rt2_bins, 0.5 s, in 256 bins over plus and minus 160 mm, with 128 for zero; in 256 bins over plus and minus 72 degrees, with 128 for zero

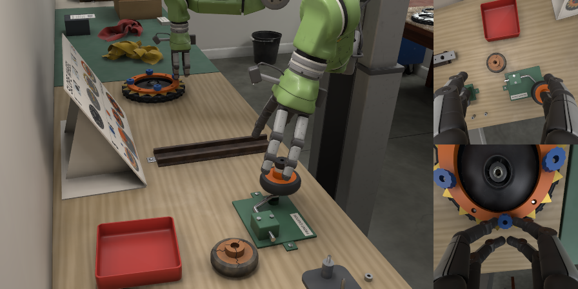R 375 -310 877, -1 0 -100, -12 -99 0, 20, tips 19 -19 146, 18 17 146, -18 8 143, -18 -8 143. L 399 527 1030, 32 -1 -95, -26 -96 -8, 126, tips 18 74 147, 18 -74 147, -18 -74 147, -18 74 147. Base. Camera 706 1192 1438, -26 -84 -48, -96 29 1

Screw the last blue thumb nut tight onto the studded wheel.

0 131 135 128 128 128 74 247 128 134 125 128 120 123 128 121 124 128 135 124 128 128 128 128 128 128 0 128 128 128 128 128 128 128 128 128 128 128 128 128 128 128
